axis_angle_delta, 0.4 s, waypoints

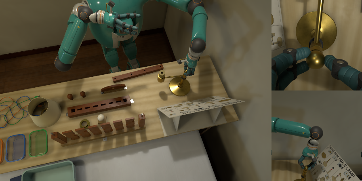R 389 -53 545, 57 82 -7, 79 -53 32, 126, tips 0 -75 146, 12 74 147, -12 74 147. L 582 194 218, 0 0 -100, -95 31 0, 19, tips 0 18 145, 12 -17 146, -12 -18 147. Base. Camera 983 -358 1217, -38 20 -90, 45 89 0

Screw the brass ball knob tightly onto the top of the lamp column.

right position: 0.0 0.1 0.0; rotation: -0.07 -0.99 -0.15 0.3
left position: 0.0 0.0 0.0; rotation: 0.00 0.02 1.00 29.9; gripper: 2.6; thumb: 0.0 0.4 0.0; index: 0.0 -0.4 0.0; middle: 0.0 -0.4 0.0
base: 0.0 0.0 0.0
